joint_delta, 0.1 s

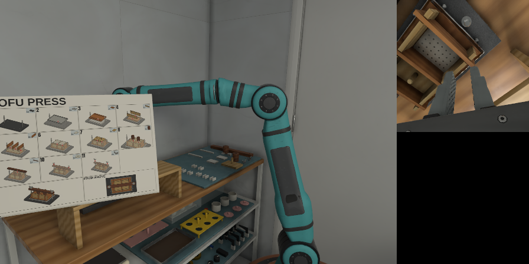R joints -37 10 85 0 85 -120, 622 420 167, 0 0 -100, -40 -92 0, 22. Base. Camera -340 890 489, 73 -65 -22, -66 -75 1

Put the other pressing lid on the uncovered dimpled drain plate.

R539451567496483479500 B500500500
